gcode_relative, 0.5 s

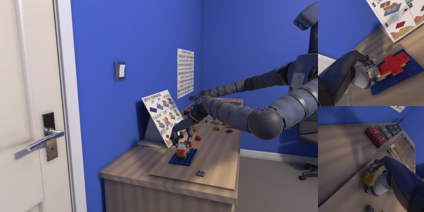R 540 -643 30, 0 -1 -100, 19 -98 0, 44, tips 15 18 124, 24 76 125, 6 76 125, -10 40 66, -22 39 60. L 602 105 80, 0 0 -100, -99 14 0, 27, tips 16 -23 124, 24 -65 125, 6 -65 125, -10 -43 55, -22 -41 51. Base. Camera 496 1068 440, 21 -96 -18, -98 -21 -1

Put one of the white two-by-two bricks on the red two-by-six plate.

T1 G91 G1 X0.0 Y0.0 Z0.0 A0.0 B0.0 C0.0 S31.2
T1 M100 (thumb) 0.2 4.9 0.1
T1 M100 (index) 0.0 -6.6 0.0
T1 M100 (middle) -0.1 -6.8 0.0
T2 G91 G1 X-15.5 Y6.9 Z35.1 A-0.2 B0.0 C-4.4 S47.5
T2 M100 (thumb) -0.2 14.8 1.2
T2 M100 (index) 0.1 -15.9 0.9
T2 M100 (middle) -0.4 -14.7 1.1
T2 M100 (ring) 0.1 2.2 4.1
T2 M100 (little) -0.3 1.0 3.1
